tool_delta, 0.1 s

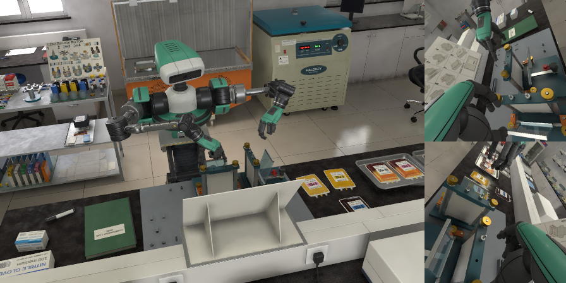R -36 926 1349, 0 100 0, 100 0 -8, 68, tips 15 -10 123, 15 102 125, 6 44 74, -10 40 66, -21 39 60. L 217 873 1464, 1 100 0, 74 0 67, 34, tips 15 -22 124, 24 -72 125, 6 -71 125, -10 -40 66, -21 -39 59. Base. Camera 1187, -2 52 85, 100 4 0

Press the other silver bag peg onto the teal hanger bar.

R479497507500500505480t500516501i500487501m500500500r500500500l500500500 L500500500t500500500i500500500r500500499l500500499
